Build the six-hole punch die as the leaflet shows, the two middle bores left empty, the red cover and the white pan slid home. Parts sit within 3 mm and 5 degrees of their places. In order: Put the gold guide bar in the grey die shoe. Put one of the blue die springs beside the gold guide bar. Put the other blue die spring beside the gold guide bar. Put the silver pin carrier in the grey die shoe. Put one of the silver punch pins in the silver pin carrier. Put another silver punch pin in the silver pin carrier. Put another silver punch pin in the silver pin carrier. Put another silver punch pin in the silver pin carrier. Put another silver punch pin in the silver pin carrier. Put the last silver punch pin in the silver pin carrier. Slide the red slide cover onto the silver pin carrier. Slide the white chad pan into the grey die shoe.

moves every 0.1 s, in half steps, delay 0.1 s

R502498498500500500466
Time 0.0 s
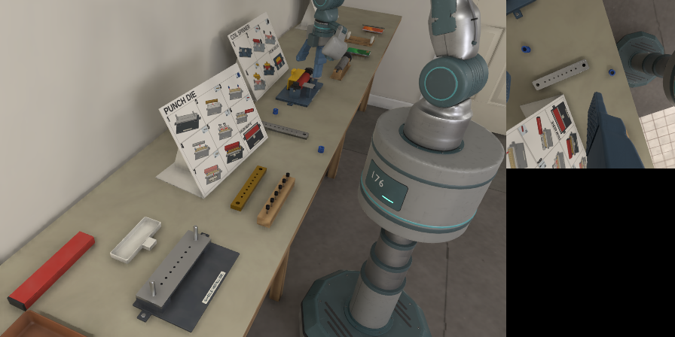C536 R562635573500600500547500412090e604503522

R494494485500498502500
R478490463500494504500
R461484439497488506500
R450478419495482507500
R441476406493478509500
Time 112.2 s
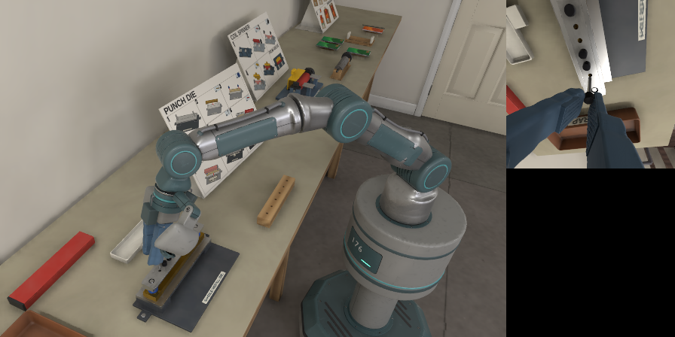C536 R456670396479595477559494419010e556604452

R502508500
R502506500
R504508500
R504510502
R502508502
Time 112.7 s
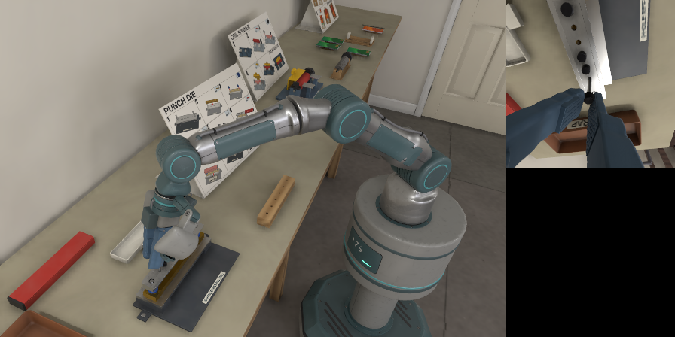C536 R456673396479595476559493419010e556604452

R502508500
R502508500
R502508500
R502508502
R504508502
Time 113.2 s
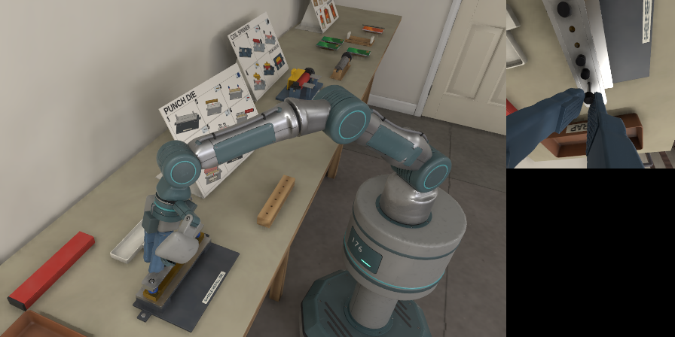C536 R456676396479595476559493419010e555604452

R504508500
R502508500
R502508500
R502508502
R502506502
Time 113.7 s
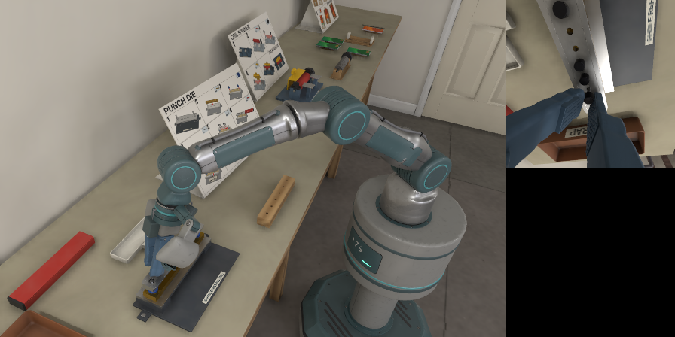C536 R456679396479595476559493419010e555605452

hold
R502502500
hold
hold
R502498500
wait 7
R502498500500500500510
R502498500500500500509
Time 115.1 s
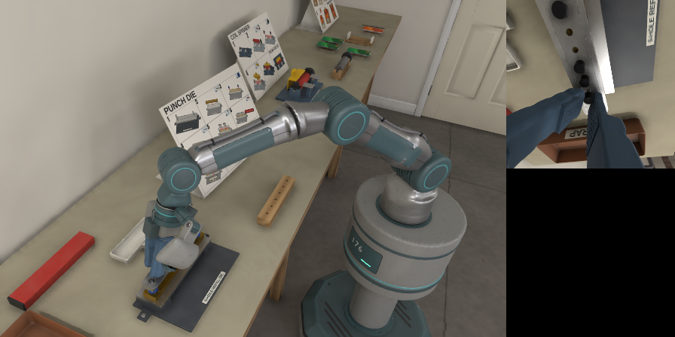C536 R456680396479595476559493419010e555605452

hold
hold
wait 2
R504496499
R504492497
R504474499
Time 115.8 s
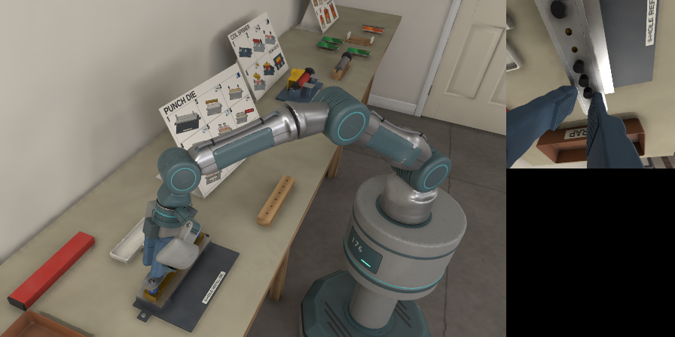C536 R456680396479595476559493419019e555605451

R504456500
R504448500
R502454500
R502466500
R502476502
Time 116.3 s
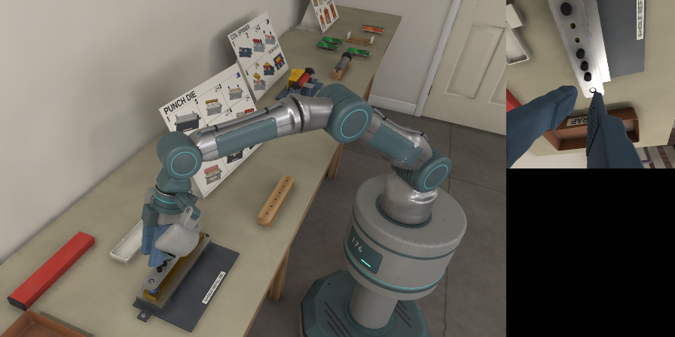C536 R457669396479595476559493419019e556603452

R502486500
R502494500
hold
hold
hold
B504505494
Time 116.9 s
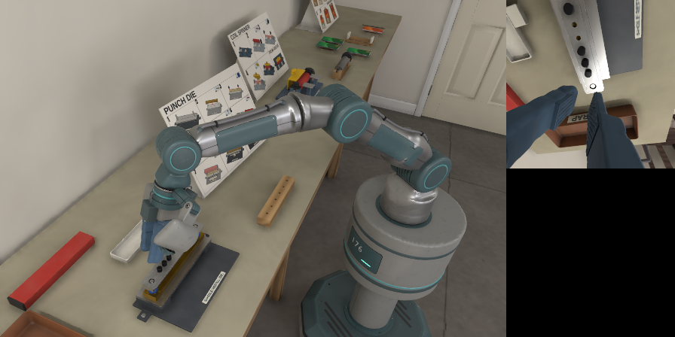C536 R457667396479595476559493419019e556603452

B511513485
B519522474
B527530465
B534537456
B539542450
